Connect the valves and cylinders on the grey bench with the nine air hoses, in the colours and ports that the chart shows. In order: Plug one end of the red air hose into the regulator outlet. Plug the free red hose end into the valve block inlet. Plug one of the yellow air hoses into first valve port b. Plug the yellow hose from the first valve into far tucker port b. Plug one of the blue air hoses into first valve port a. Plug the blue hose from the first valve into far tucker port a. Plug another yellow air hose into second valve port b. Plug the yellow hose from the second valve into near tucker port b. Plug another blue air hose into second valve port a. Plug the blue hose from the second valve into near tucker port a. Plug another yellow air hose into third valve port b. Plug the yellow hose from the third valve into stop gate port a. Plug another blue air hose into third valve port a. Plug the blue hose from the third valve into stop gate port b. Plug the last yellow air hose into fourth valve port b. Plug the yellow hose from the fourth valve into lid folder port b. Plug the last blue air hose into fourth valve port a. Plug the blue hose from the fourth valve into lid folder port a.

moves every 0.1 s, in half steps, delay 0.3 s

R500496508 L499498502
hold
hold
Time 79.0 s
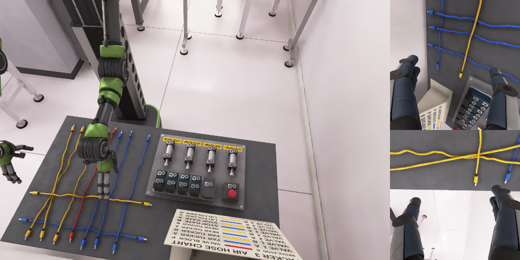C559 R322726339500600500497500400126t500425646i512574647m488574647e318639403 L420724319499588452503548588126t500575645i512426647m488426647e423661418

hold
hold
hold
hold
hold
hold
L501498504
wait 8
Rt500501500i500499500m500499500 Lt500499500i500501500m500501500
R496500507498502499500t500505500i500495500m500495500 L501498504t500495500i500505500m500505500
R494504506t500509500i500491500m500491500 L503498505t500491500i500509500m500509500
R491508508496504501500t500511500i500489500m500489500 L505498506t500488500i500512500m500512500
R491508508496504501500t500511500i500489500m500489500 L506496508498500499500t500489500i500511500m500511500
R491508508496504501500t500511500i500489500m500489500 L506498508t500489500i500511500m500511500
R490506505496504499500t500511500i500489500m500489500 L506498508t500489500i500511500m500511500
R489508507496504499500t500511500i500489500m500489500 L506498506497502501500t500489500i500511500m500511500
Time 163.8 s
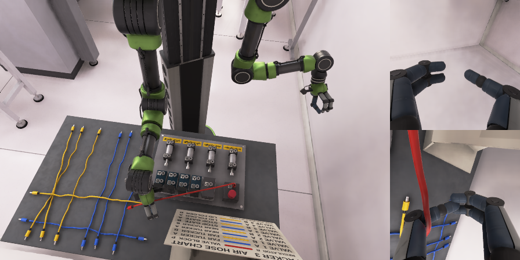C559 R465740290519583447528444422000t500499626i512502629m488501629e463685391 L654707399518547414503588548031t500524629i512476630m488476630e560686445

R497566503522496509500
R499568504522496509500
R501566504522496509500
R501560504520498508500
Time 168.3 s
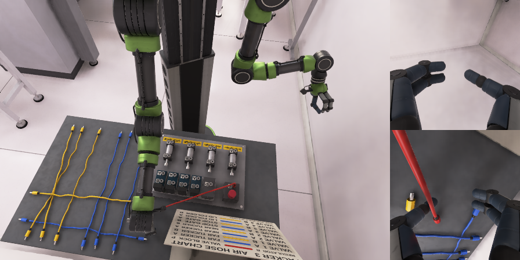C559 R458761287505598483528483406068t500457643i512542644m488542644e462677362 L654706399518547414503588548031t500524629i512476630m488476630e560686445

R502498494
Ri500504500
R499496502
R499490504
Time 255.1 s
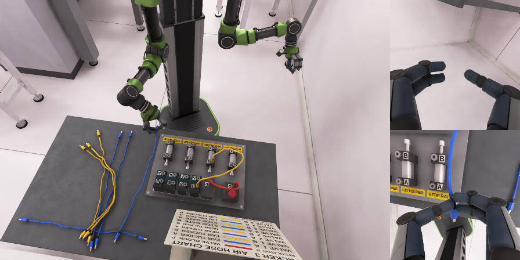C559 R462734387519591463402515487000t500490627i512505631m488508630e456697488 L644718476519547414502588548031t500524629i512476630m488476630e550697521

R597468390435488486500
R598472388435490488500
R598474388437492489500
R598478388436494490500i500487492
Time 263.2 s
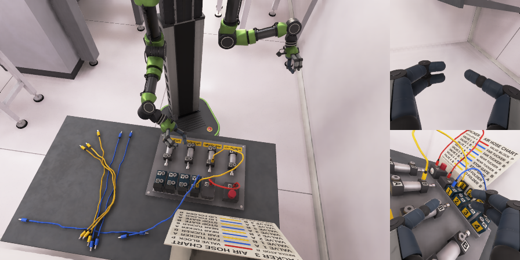C559 R488736369558517421445436446052t500466635i512535637m488535638e454697488 L644718476519547414502588548031t500524629i512476630m488476630e550697521

R419506498490462566500t500508498i500492498m500492498
R418508500493464563500t500505499
R422510503495466557500t500502499i500498499m500498499
R444510504498476541500t500506497i500496498m500496498
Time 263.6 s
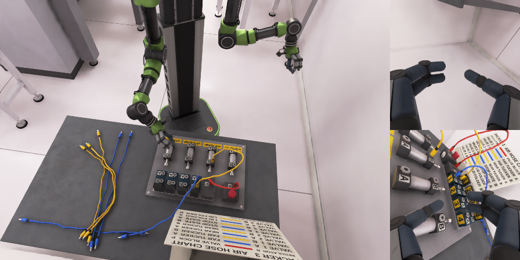C559 R476738369565534432485418444034t500474630i512525631m488525631e454697481 L644718476519547414502588548031t500524629i512476630m488476630e550697521

Rt500502499i500499499m500499499
R489502501t500504498i500496499m500496499
Rt500505498i500495499m500495499
R499498502t500499501i500500501m500500501
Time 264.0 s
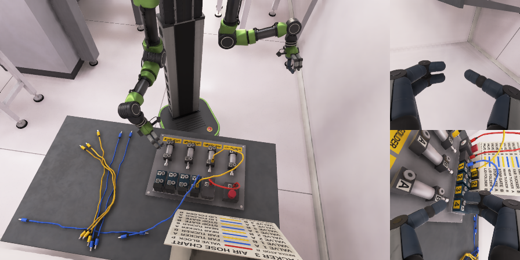C559 R466740369564549441515417446024t500480628i512521629m488521629e453697477 L644718476519547414502588548031t500524629i512476630m488476630e550697521

Rt500497502
R499494502 L499494502
R499480502e500482500 L499480502e500482500
R499462502t500499501e500464500 L499462502e500464500
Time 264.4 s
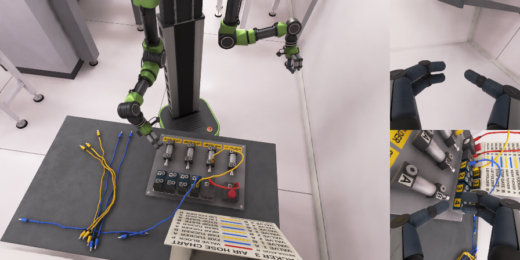C559 R466741369563550441516417446022t500480628i512519630m488519630e453697476 L644718476519547414502588548031t500524629i512476630m488476630e550697521

R499446502e500448500 L499446502e500448500
R499442502e500444500 L499442502e500444500
R499450502e500448500 L497450501e498448499
R499466502e500464500 L497466501e498464499
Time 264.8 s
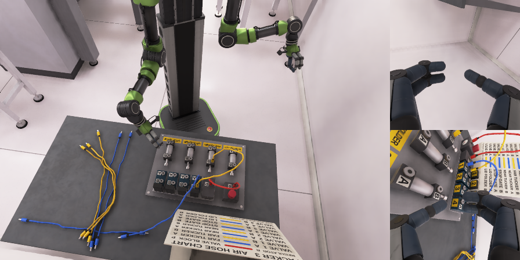C559 R466736369563550441516417446025t500478629i512521630m488520630e453693476 L644713476519547414502588548031t500524629i512476630m488476630e550693521

hold
hold
hold
hold
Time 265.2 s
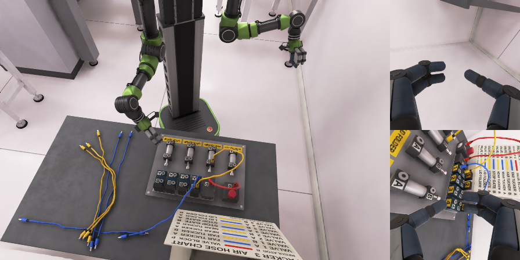C559 R466730369563550441516417446026t500478630i512521630m488520630e453686476 L644707476519547414502588548031t500524629i512476630m488476630e549686521

B504498500
B512494500
B523489500
B534484500
L499500489 B543479500
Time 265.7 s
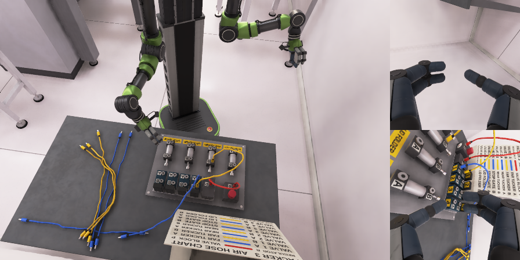C559 R466729368563550441516417447026t500478630i512521630m488520630e453686474 L644707475519547414502588548031t500524629i512476630m488476630e549686519

B551475501
B556472501
B560471501
B561470500
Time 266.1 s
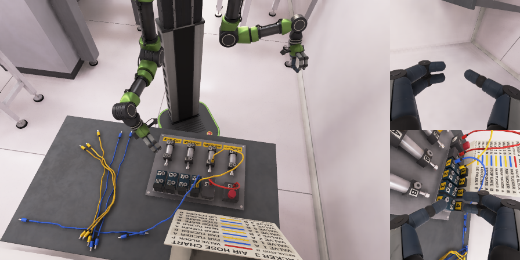C559 R465729352563550441516417447026t500478630i512521630m488520630e452686456 L643707459519547414502588548031t500524629i512476630m488476630e549686501

B561471500
B559471500
B555474501
B549476501
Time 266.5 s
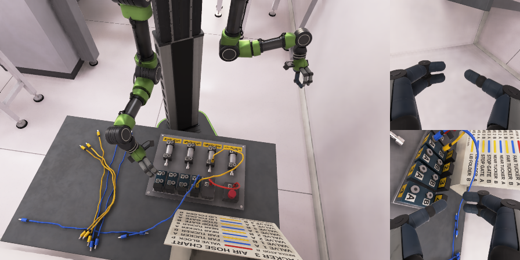C559 R464729324563550441516417446026t500478630i512521630m488520630e450686428 L642707432519547414502588548031t500524629i512476630m488476630e547686473

B541480500
B531484500
B520490500
B510495500
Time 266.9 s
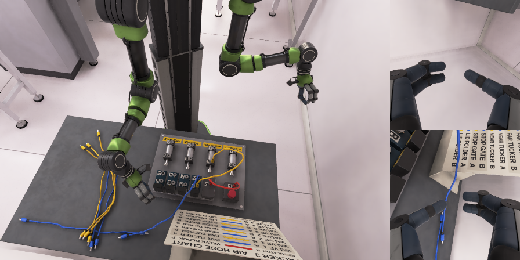C559 R463730300564550441516417446026t500478630i512521630m488521630e450686406 L641707407519547414502587549031t500524629i512476630m488476630e546686450

hold
hold
hold
hold
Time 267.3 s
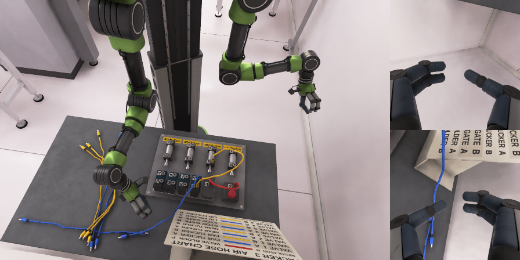C559 R462730292564550441516417446026t500478630i512521630m488521630e449686400 L640706399519547414502587548031t500524629i512476630m488476630e545686444

hold
hold
hold
hold
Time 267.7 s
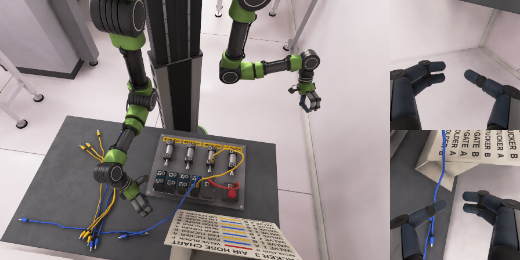C559 R463729293564550441516417446026t500478630i512521630m488521630e449686400 L640707400519547414502588548031t500524629i512476630m488476630e546686444

hold
hold
hold
hold
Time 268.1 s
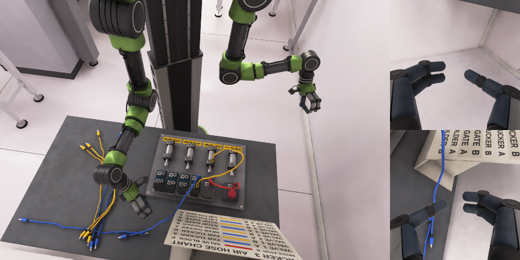C559 R463729292564550441516417446026t500478630i512521630m488521630e449686400 L640706400519547414502588548031t500524629i512476630m488476630e546686444

R477504507502490513500
R455508517506480527500
R432512525510470541500
R418514529514464548500
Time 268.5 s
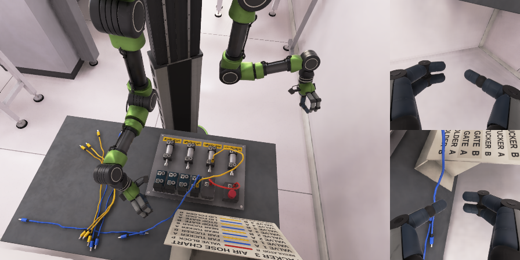C559 R463729292564550441516417446026t500478630i512521630m488521630e449686399 L640707400519547414502588548031t500524629i512476630m488476630e546686444

R411516531515462553500
R408516532517460553500
R406516532517458553500
R406516533518458556500
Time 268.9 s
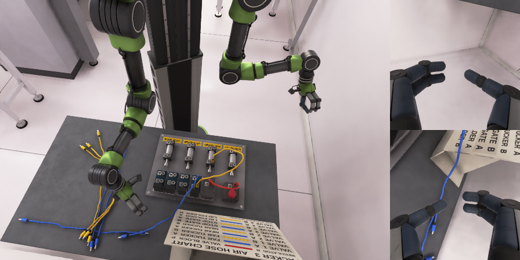C559 R452732296560566454542426447026t500478630i512521630m488521630e448686395 L640707400519547414502588548031t500524629i512476630m488476630e546686444

R406516533518458556500
R408516534518460556500
R410520533519458554500
R415528530519458554500
